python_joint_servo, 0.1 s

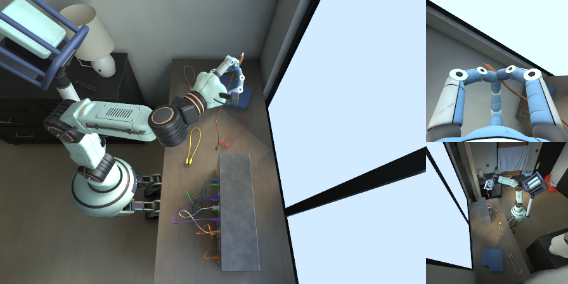R joints 29 -2 68 89 65 107, 539 -6 800, 80 60 2, 1 2 -100, 2, tips 0 -8 131, 8 2 134, -10 3 134. Torso joints 217. Base. Camera 369 -411 1208, 13 43 -89, 98 -20 5
arm.servo_j([0.506, -0.041, 1.187, 1.550, 1.128, 1.876])
arm.gripper.move(0.002)
arm.move_thumb(0.000, -0.008, 0.131)
arm.move_index(0.008, 0.002, 0.134)
arm.move_middle(-0.010, 0.003, 0.134)
torso.move(0.217)
base.move(0.000, 0.000, 0.000)

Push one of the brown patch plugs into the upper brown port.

arm.servo_j([0.609, 0.021, 1.142, 1.597, 1.113, 1.874])
arm.gripper.move(0.000)
arm.move_thumb(0.000, -0.002, 0.126)
arm.move_index(-0.009, -0.005, 0.121)
arm.move_middle(0.005, -0.003, 0.122)
